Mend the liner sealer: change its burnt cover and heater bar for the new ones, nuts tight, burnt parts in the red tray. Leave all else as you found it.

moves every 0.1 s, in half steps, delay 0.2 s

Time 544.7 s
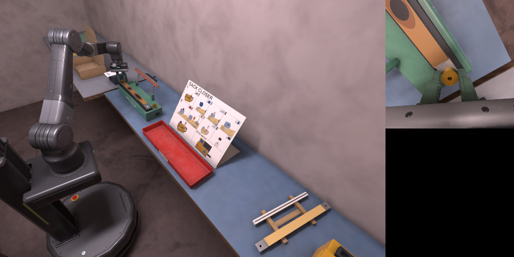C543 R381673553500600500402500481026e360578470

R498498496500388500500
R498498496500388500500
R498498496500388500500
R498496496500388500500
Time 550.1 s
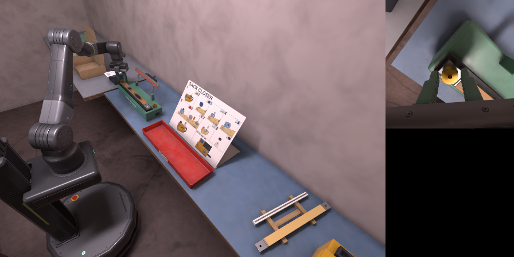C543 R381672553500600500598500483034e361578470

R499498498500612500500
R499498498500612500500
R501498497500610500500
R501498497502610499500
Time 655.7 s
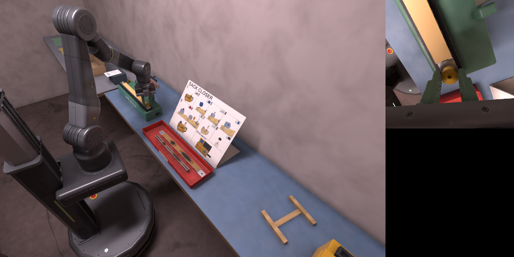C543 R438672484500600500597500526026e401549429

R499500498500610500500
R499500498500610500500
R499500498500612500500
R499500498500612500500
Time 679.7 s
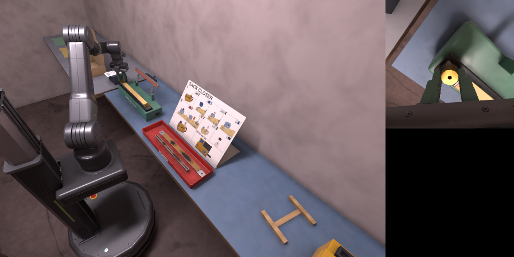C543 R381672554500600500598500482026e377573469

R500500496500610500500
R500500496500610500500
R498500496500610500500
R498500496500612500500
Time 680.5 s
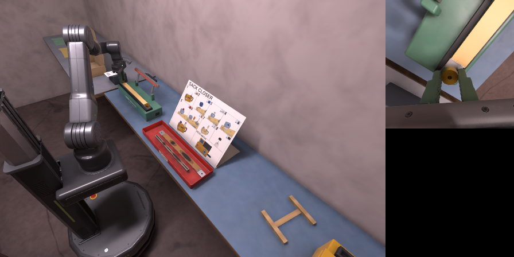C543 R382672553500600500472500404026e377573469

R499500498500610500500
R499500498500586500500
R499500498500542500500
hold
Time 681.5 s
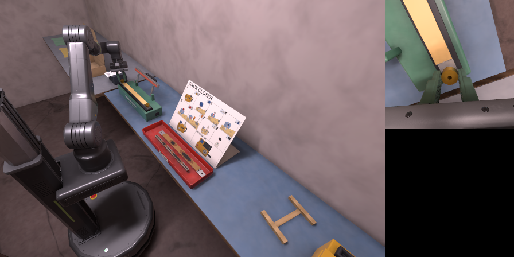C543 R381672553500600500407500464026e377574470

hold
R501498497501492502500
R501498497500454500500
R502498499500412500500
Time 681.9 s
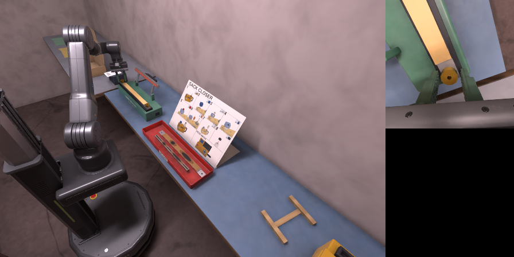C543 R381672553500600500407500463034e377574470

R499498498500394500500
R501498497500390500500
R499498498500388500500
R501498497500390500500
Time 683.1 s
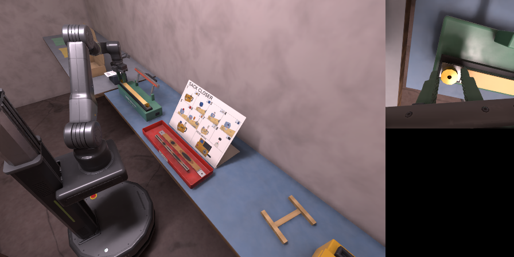C543 R382672553500600500590500457034e377573469

R501498497500390500500
R501498497500390500500
R499498498500388500500
R499498498500388500500
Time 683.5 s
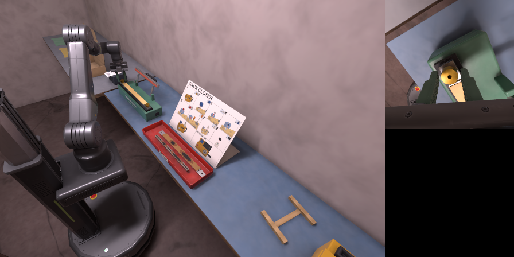C543 R382672553500600500593500538034e377573469

R501498497500390500500
R501498497500390500500
R499498498500390500500
R499500498500390500500
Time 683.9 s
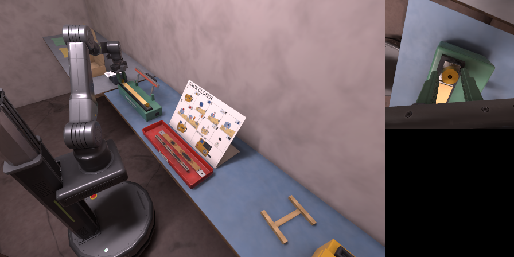C543 R381672553499600500534500594034e377573469

R501500497500388500500
R501498497502388499500
R501498497502390499500
R499498498500390500500
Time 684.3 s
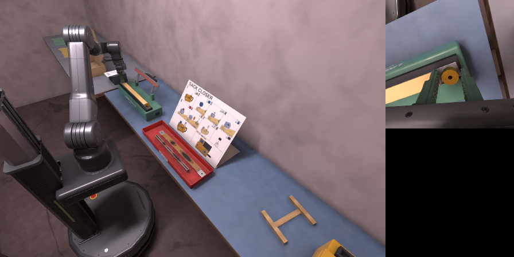C543 R381672553500600499452500588034e377574470

R499498498500390500500
R501498497500398500500
R501498497500436500500
R501498497500476500500
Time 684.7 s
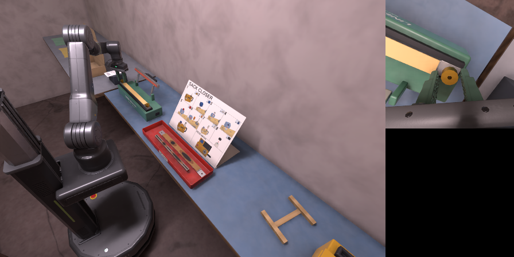C543 R381672553500600500403500525034e377574470

hold
R499498498500500500466
hold
hold
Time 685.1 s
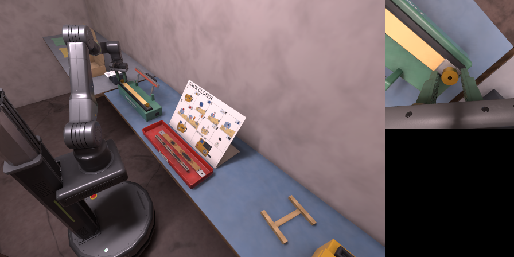C543 R381672553500600500400500505034e377573469

hold
hold
hold
R501498497501508502500
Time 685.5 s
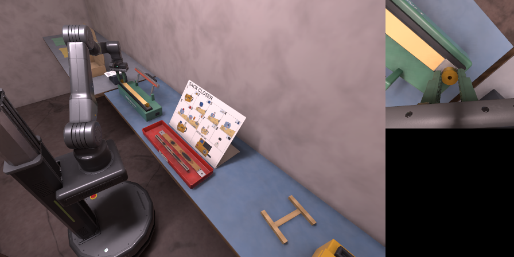C543 R381672553501600499400501505024e377574470

R501498497501548502500
R501498497500588500500
R501500497500606500500
R501500497500610500500
R501500497500612500500
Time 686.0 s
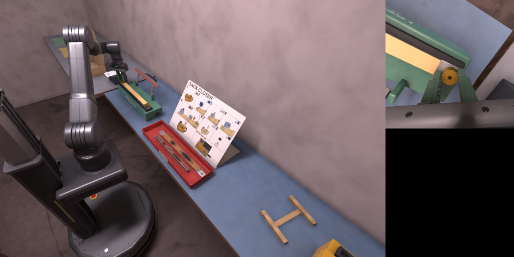C543 R381672553500600500408500539024e377573470

R501500497500612500500
R501500497500610500500
R501500497500610500500
R503500496500610500500
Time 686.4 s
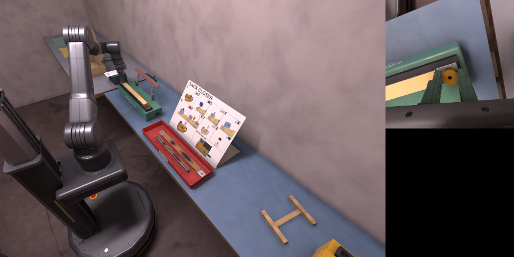C543 R381672553500600500467500594024e377574470

R503500496500610500500
R503500496500612500500
R502500495500612500500
R502500495500610500500
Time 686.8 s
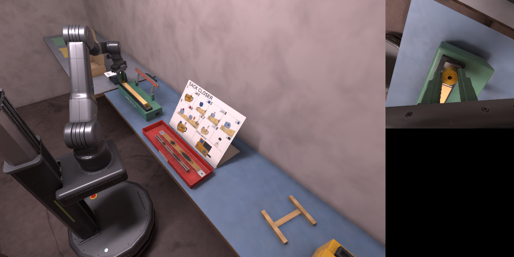C543 R381672554499600500547500588024e377574470

R502500495499610498500
R502500495499612498500
R502500495500612500500
R500500496498610501500
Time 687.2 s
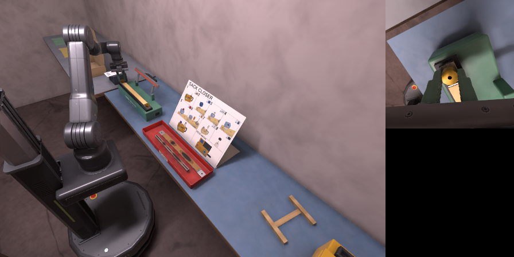C543 R381672554500600501597500524024e377573469

R500500496498610501500
R500500496500610500500
R500500496500610500500
R500500496500612500500
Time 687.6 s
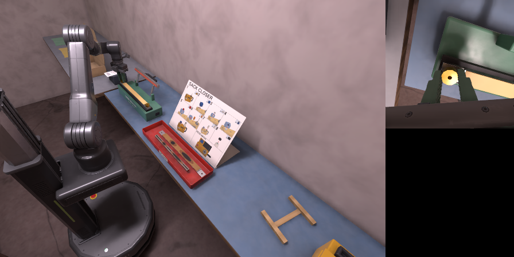C543 R382672554500600501583500443024e377573469

R500500496500612500500
R498500496500610500500
R498500496500610500500
R498500496500610500500
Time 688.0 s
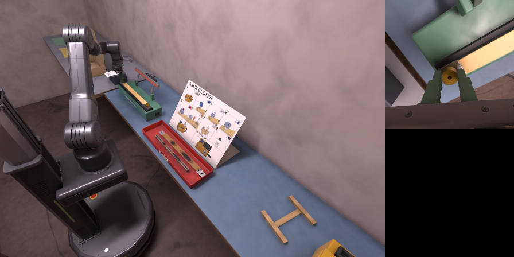C543 R382672554501600500513500401024e377573469

R498500496500610500500
R499500498500612500500
R499500498500604500500
R499500498500564500500
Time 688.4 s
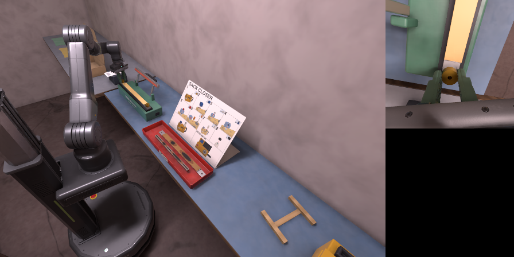C543 R382672553501600500436500423024e377574470

R499500498500522500500
hold
hold
R499500498500500500510
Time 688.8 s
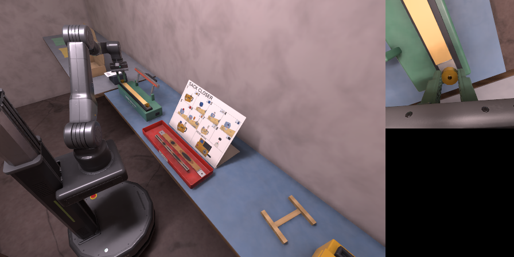C543 R382672553500600500407500463024e377574470

hold
hold
hold
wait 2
R501496497501476502500
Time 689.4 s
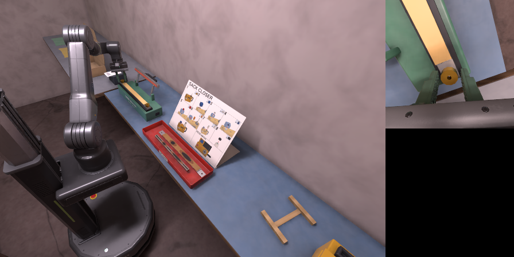C543 R381673553500600499407500464034e377574470

R501498497501430502500
R501498497500400500500
R501498497500390500500
R500498500500390500500
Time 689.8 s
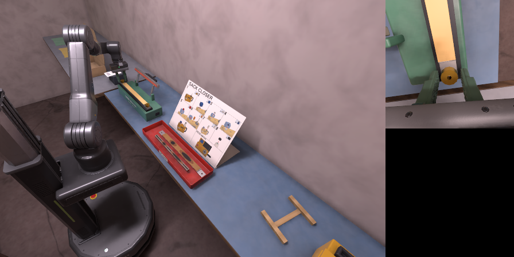C543 R381673553500600500425500434034e377574470

R502498499500390500500
R501498497500390500500
R501498497500390500500
R499498498500388500500
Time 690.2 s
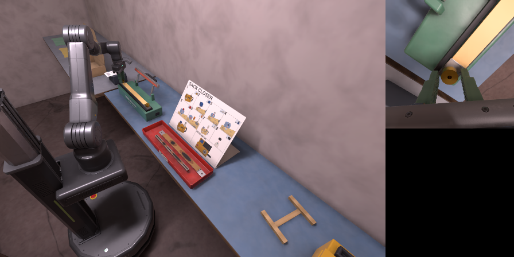C543 R382672553500600500498500400034e377574470

R499500498500388500500
R499498498500390500500
R501498497500390500500
R501498497500390500500
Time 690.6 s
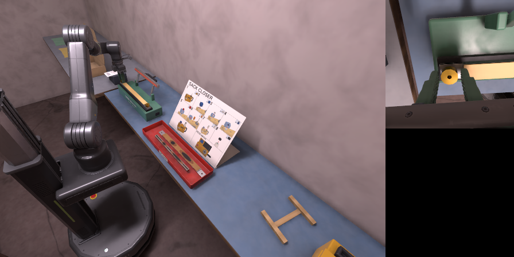C543 R381673553500600500573500431034e377574470

R501498497500390500500
R499498498500390500500
R499498498500388500500
R501498497500388500500
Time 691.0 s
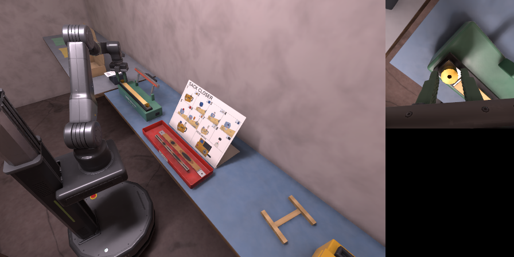C543 R381672553500600500600500508034e377573469

R501498497500390500500
R501498497500390500500
R499500498500390500500
R499500498500390500500
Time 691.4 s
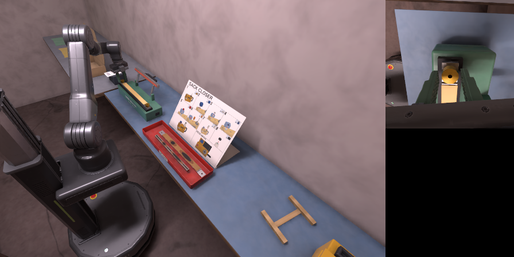C543 R381672553500600500561500579034e377573469

R499498498500388500500
R501498497500388500500
R501498497500390500500
R501498497500390500500
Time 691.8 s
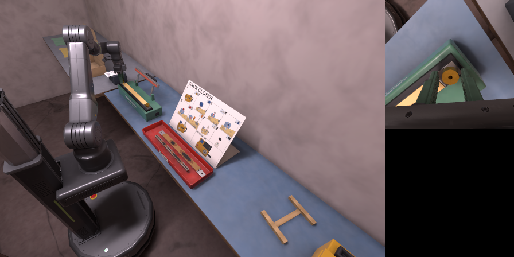C543 R381672553500600500482500598034e377574470

R499498498500390500500
R499498498500390500500
R502498499501390502500
R502498499501414502500
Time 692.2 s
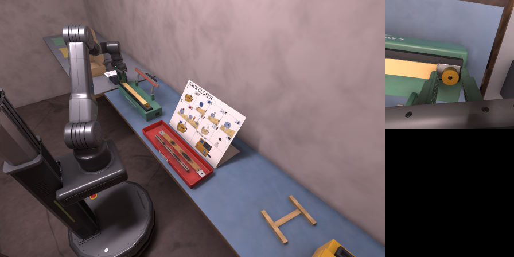C543 R381672553500600499415501553034e377574470

R501498497500458500500
hold
hold
R499500498500500500466
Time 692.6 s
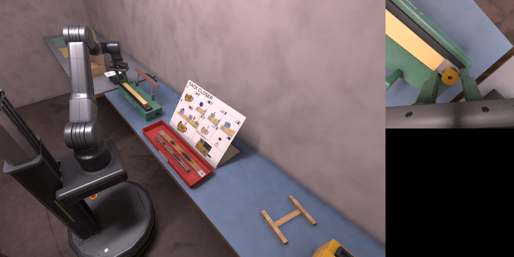C543 R381672553500600499400500506034e377574470

hold
hold
hold
hold
hold
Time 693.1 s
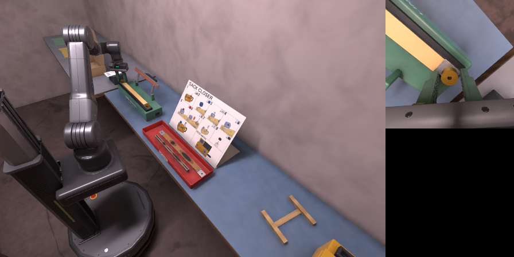C543 R381673553500600499400500505026e377574470

R501498497502526499500
R501498497502570499500
R501498497500600500500
R501498497500610500500
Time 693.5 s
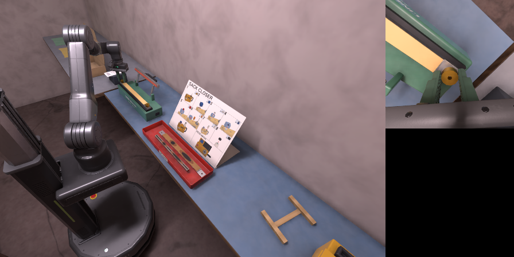C543 R381673553500600500402500520026e377574470

R501498497500610500500
R501498497500610500500
R501498497500610500500
R501498497500612500500
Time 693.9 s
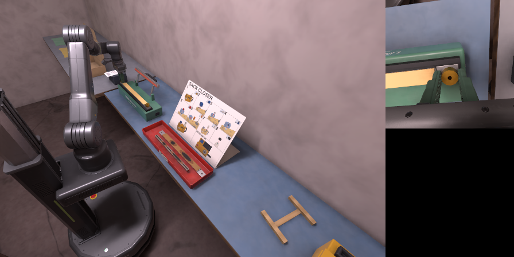C543 R381673553500600500448500585026e377574470

R503498496500612500500
R503498496500610500500
R503498496500610500500
R502498495500612500500
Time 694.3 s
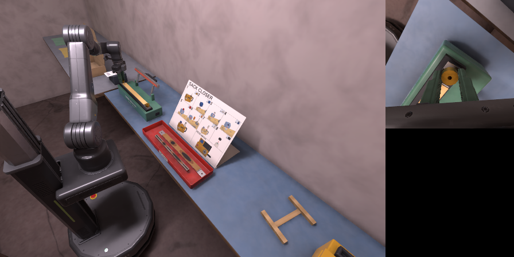C543 R381673554500600500528500596026e377574470

R502498495500612500500
R502498495500610500500
R502498495499610498500
R502498495499610498500
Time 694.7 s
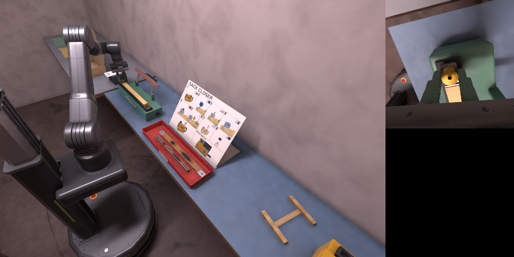C543 R381673554499600501590500543026e377573470

R502498495500612500500
R501498493500612500500
R499498494498610501500
R499498494498610501500
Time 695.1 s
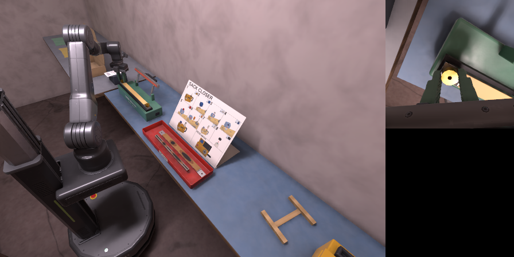C543 R382673554500600501592500462026e377573469

R499498494498610501500
R500498496500610500500
R500498496500612500500
R498498496500612500500
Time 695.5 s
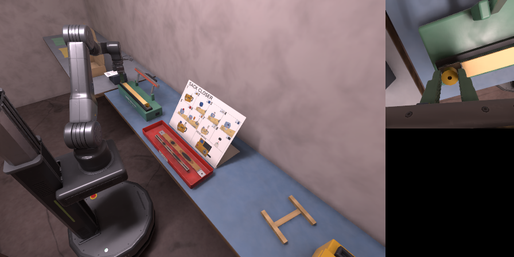C543 R382673554500600500534500406026e377573470

R498498496500610500500
R498498496500610500500
R498498496500610500500
R498498496500610500500
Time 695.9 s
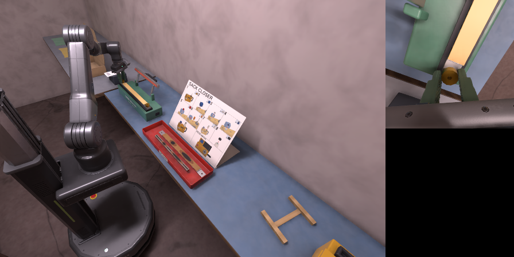C543 R382673553501600500453500412026e377574470

R499498498500586500500
R499498498500542500500
hold
hold
